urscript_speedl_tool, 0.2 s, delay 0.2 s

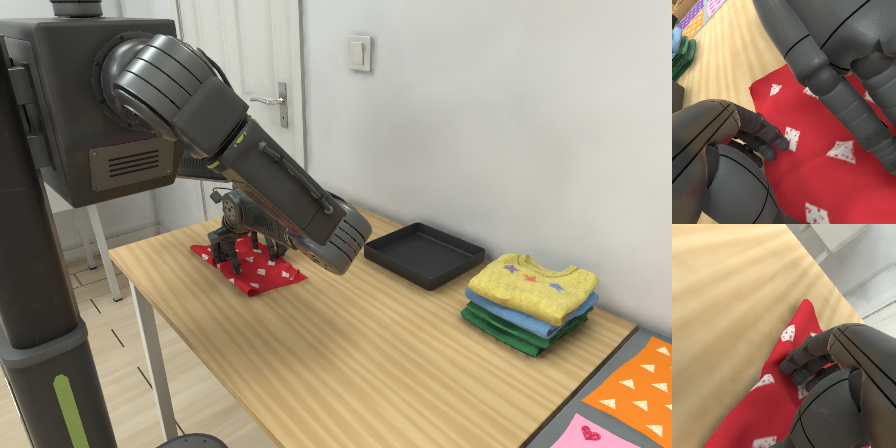R -250 538 953, 5 100 5, -68 0 73, 64, tips 12 1 104, 18 78 105, 3 78 105, -11 78 102, -23 79 90. L -175 537 1016, 0 100 0, -68 0 73, 65, tips 12 0 105, 18 -78 106, 3 -78 105, -11 -78 102, -23 -80 90. Base. Camera 1311, 0 42 91, 100 1 0

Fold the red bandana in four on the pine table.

speedl(in_tool([-0.002, 0.000, -0.027, 0.00, 0.00, 0.00]), a=5) # right
rq_move(36) # right
set_thumb([0.000, 0.000, 0.000]) # right
set_index([0.000, 0.000, 0.000]) # right
set_middle([0.000, 0.000, 0.000]) # right
set_ring([0.000, 0.000, 0.000]) # right
set_little([0.000, 0.000, 0.000]) # right
speedl(in_tool([0.000, 0.000, -0.027, 0.00, 0.00, 0.00]), a=5) # left
rq_move(34) # left
set_thumb([0.000, 0.000, 0.000]) # left
set_index([0.000, 0.000, 0.000]) # left
set_middle([0.000, 0.000, 0.000]) # left
set_ring([0.000, 0.000, 0.000]) # left
set_little([0.000, 0.000, 0.000]) # left
set_base([0.000, 0.000, 0.00])
